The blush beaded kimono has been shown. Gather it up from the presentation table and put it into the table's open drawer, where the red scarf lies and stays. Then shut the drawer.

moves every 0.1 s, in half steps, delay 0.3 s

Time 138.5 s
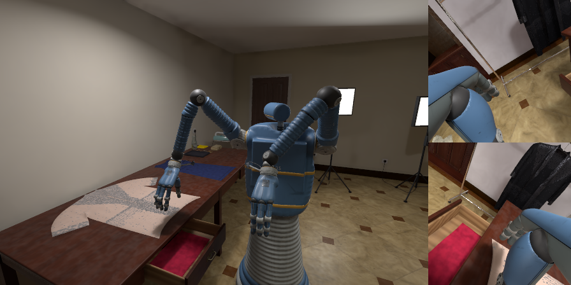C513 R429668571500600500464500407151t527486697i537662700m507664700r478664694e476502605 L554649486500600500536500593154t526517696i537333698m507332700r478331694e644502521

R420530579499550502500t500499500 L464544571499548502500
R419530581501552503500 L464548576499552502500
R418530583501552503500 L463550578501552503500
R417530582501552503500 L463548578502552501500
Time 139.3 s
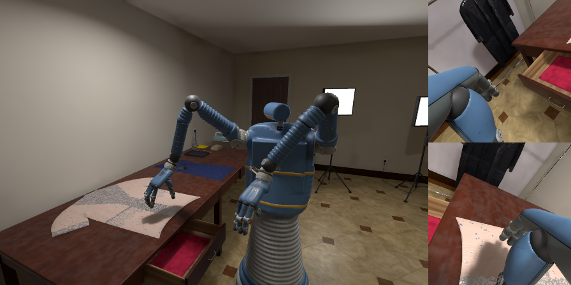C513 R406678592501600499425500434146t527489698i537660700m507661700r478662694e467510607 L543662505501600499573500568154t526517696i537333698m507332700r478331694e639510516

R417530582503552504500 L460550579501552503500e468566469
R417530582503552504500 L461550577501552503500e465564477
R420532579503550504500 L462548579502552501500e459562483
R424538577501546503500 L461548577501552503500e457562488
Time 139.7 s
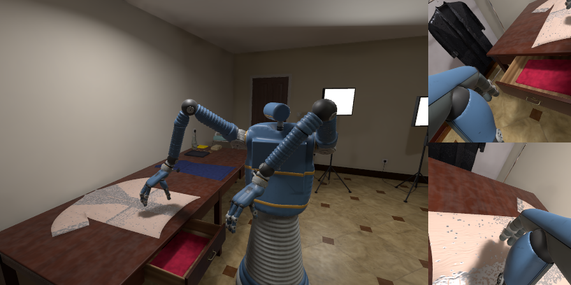C513 R393683604501600499410501457146t527489698i537660700m507661700r478662694e462517608 L537670517501600499589500546154t526517696i537333698m507332700r478331694e636517512

R432546569501538503500 L460548579501552503500e452562493
R440558560501526503500 L460548579501552503500e448562497
R453564547503516504500 L461548577501552503500
R466562535 L461548577501552503500
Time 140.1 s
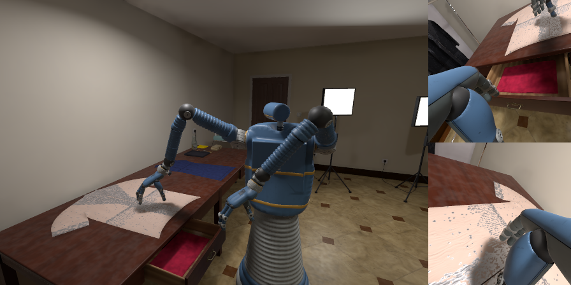C513 R381689615501600499402501481146t527489698i537660700m507661700r478662694e457524608 L530678528501600500598499520154t526517696i537333698m507332700r478331694e630526509

R481552522 L461548577501552503500
R490536511 L461550577501552503500
R499522506 L463552573501550503500
R505516504 L466556568501544503500
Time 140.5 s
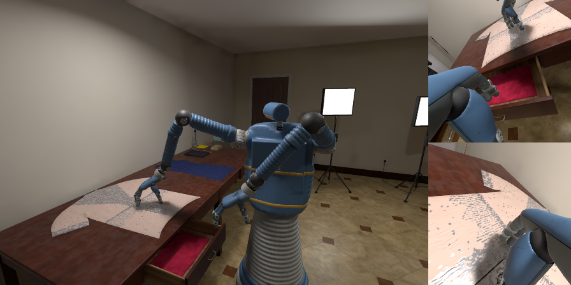C513 R373699622502600500400502490145t527489698i537660700m507661700r478662694e451534609 L524685540501600500600499492154t526517696i537333698m507332700r478331694e623533510

L472566555501536503500
L478578541501526503500
R505514504 L486590524499516502500
R505514503t499502501m499502501 L493600514
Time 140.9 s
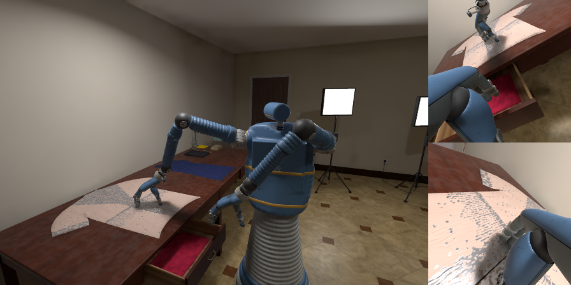C513 R372701623499600500400499490146t527488698i537660700m507660699r478661694e449539607 L518694550501600500594499467154t526517696i537333698m507332700r478331694e614541513

L497600507
R507514503t499503501 L501594503
L502576501
Rt499503500 L502556501
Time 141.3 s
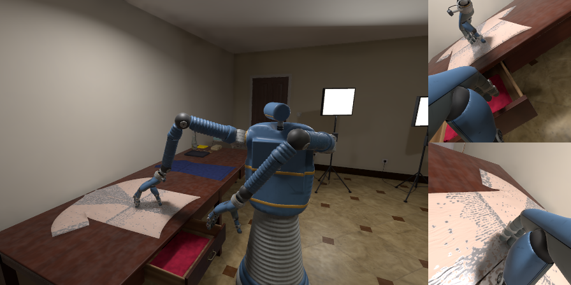C513 R371701623499600500400499491146t527488698i537660700m507660699r478661694e449539607 L516707554501600500591499458154t526517696i537333698m507332700r478331694e607554514

Rt499503500 L503536499
Rt499504500m499502501
hold
Rt499505501
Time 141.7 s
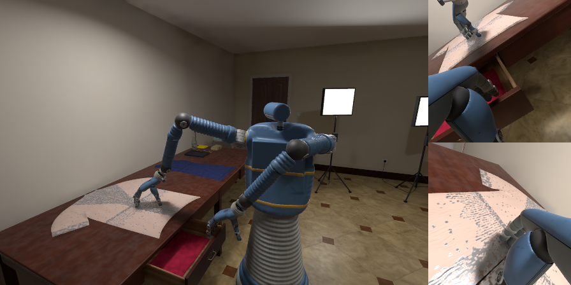C513 R371701623499600500400499491147t527488698i537660700m507660699r478661694e449539607 L516719555501600500591499458154t526517696i537333698m507332700r478331694e606567512

Rm500502501
Rt499506502
hold
hold
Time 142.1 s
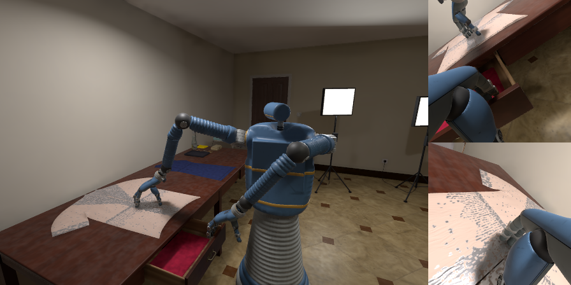C513 R372701623499600500400499491147t526487697i537660700m507660699r478661694e449540607 L516721554500600500591500458154t526517696i537333698m507332700r478331694e607570511

Rt499506501
L503494504
hold
Rt499506502
L502496501
hold
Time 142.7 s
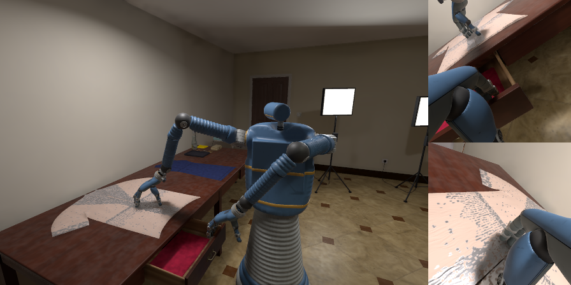C513 R372701623499600500400499491146t526489698i537660700m507661699r478661694e449540607 L516721554500600500591500458154t526517696i537333698m507332700r478331694e607570511

hold
Rt500504501
Rt500502501i500498501m500499501r500494500
Rt500505501i500496501m500498500
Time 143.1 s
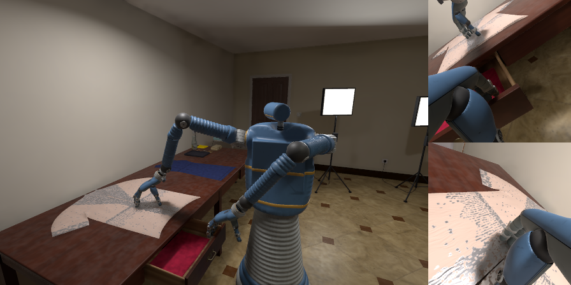C513 R371701623499600500400499491145t526490698i537660700m507661700r478661694e449539607 L516721555500600500591500458154t526517696i537333698m507332700r478331694e607569511

Rt500509502i500494501m500497500 L504496500
R509510504t500518504i500490502m500495501 L515494496
R509508504t500527505i500486503m500492501 L529492490
R507508503t501526504i500487502r500499500 L547490480502500501500
R507510503t501520502i500489501m500495500r500498500 L559490473
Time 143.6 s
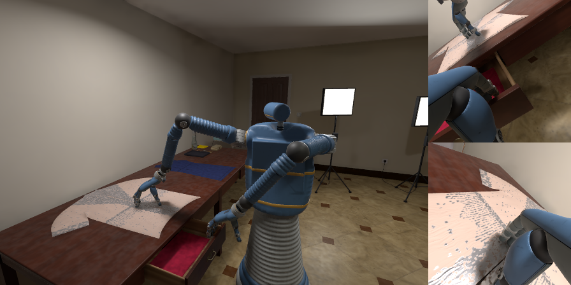C513 R371701623499600500400499491143t526490698i537658700m507660699r478656694e449539607 L516721554500600500591500458154t526517696i537333698m507332700r478331694e607569511

Rt502515500i500491500m500497500r500498500 L561490469
Rt502512499i500492500m500497500r500497500 L560494471
Rt502511499i500492500m500497500r500497500 L554494475i500504501
Rt501511499i500492500m500495500r500495500 L547494480
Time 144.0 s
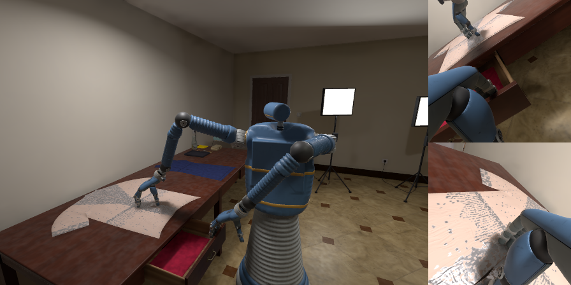C513 R372700623501600500400501491115t525509702i537648702m507652700r478655694e449538609 L521720552500600500591500458154t526517696i537330697m507332699r478331694e611569507

Rt501511499i500491500m500494500r500495500 L538490485500500500500i500504502
Rt501512499i500491500m500494500r500494500 L528476489i500506502m500502500
Rt502512498i500490499m500493499r500494500 L515446496501500503500i500505502
Rt502513498i500489499m500492500r500493500 L506414501502500505500
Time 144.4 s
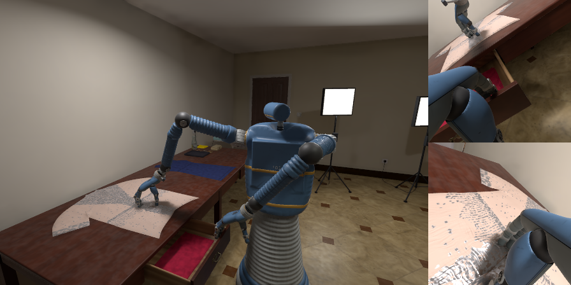C513 R371701623500600500400501491104t526516701i537643702m507648700r478652694e449538609 L528719549499600500591501458154t526517696i537331698m507331699r478331694e619568501

Rt502515497i500486498m500490499r500490500 L511398501505498509500m500499500
Rt501518496i500483498m500486499r500486500 L525404499507496512500i500497499m500499500
Rt501519496i500482498m500485499r500485500 L553440492509494518500i500497499
R508508502t501516497i500483499m500486500r500486500 L579476487510490520500e662580415
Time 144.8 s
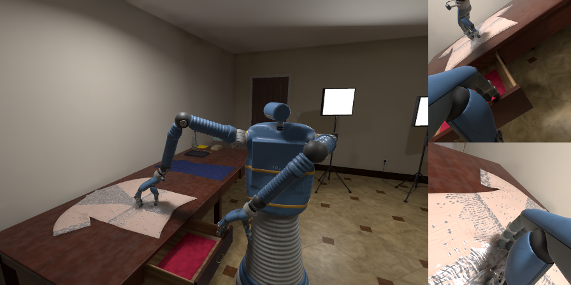C513 R372701623500600500400500491089t526524699i537636701m507641699r478644694e449538609 L531715547498600500591502458154t526517696i537337700m507333699r478331694e624564498

Rt500513498i500485499m500488500r500488500 L598506480511488523500e692624412
Rt500511498i500486498m500489499r500490500 L608522478512486526500
Rt500510498i500488498m500490499r500491500 L610530477512486526500
Rt500509498i500489498m500492499r500492500 L594544483512488526500
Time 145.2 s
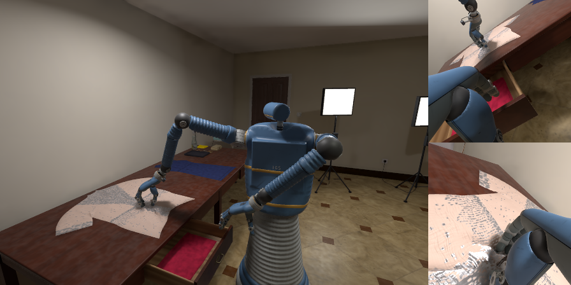C513 R371701623499600500400499491053t528543695i536620699m507624698r478627694e449539608 L535702547491600503591509460154t526518696i537334699m507332699r478331694e639562491

Rt500508499i500491499m500493500r500493500 L571562490511490523500
Rt500508499i500492499m500494500r500494500 L549580495511492523500
Rt500508498i500493499m500494500r500494500 L528592498509496522500
R504504502t500508498i500493499m500494500r500494500 L513598500508498521500
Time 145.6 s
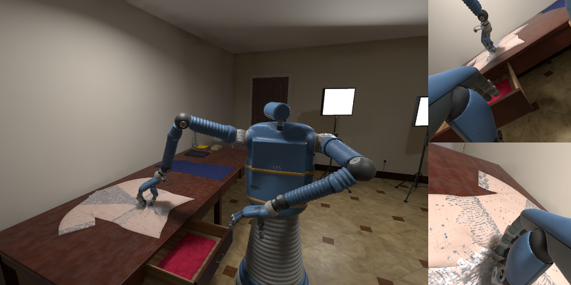C513 R372701623499600500400499491026t528556693i536604697m507610697r478612694e449539608 L551705543476597507591525468154t526518696i537333699m507332699r478331694e672585481

Rt500507498i500493499m500494500r500494500 L504600500506498520500
Rt500506499i500494500m500495500r500495500 L501600503506498520500
Rt500506499i500495500m500495500r500496500 L498598504506498520500
Rt500507498i500494499m500496500r500496500 L498598504506498520500
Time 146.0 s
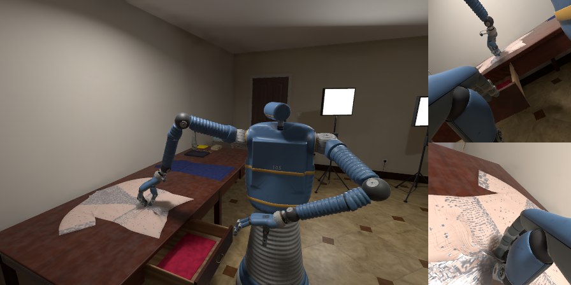C513 R371702623499600500400499491011t529563692i536596696m507603697r478605694e449540608 L555717543464593512588537472154t526518696i537333699m507332699r478331694e693612486

Rt500508498i500493498m500496499r500496500 L498594504506496520500e548654609
R506504501i500492498m500496499r500496500 L498588504504496520500e535636608
Rt500507498 L501566503e522600584
Rt500508498i500491498m500496500r500498500 L501540503500496509500e512562554
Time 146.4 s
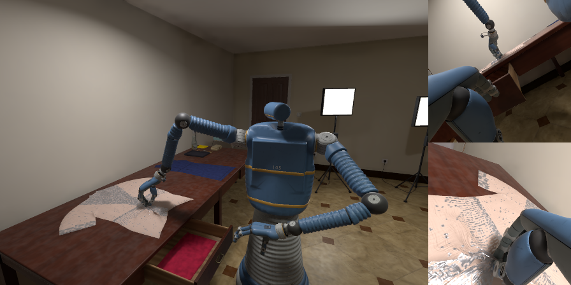C513 R371701623499600500400499491003t528566692i536593697m507597697r478599694e448539609 L554731543456588515584547473154t526518696i537333699m507332699r478331694e702637498

Rm500496500r500498500 L501516503500496504500e504530529
Rt500509497i500490497m500495499
Rt500510497m500495499r500498500
Ri500489497m500495499r500498500
